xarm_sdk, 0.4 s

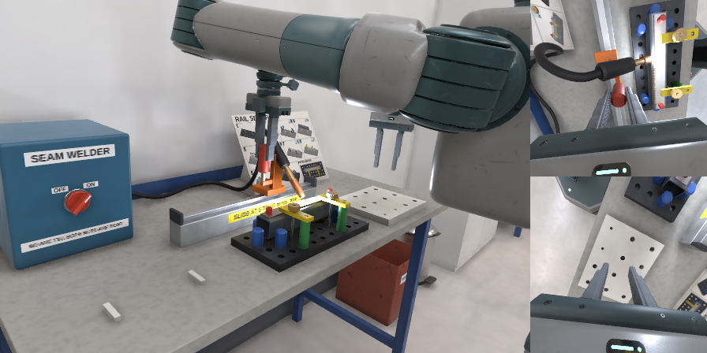R 450 -397 158, 0 0 -100, 96 30 0, 44. L 624 -15 201, 0 1 -100, -100 0 0, 30. Base. Camera -98 726 444, 67 -69 -28, -71 -71 6
right.set_servo_cartesian([450.4, -396.8, 157.7, 179.9, -0.1, 107.2])
right.set_gripper_position(290)
left.set_servo_cartesian([624.3, -15.2, 200.8, 180.0, 0.3, -90.2])
left.set_gripper_position(198)
base.move(0.0, 0.0, 0.0)

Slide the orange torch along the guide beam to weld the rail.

right.set_servo_cartesian([450.6, -397.1, 157.5, 179.9, -0.1, 107.2])
left.set_servo_cartesian([624.2, -21.8, 201.8, 179.8, 0.2, -90.4])
left.set_gripper_position(3)
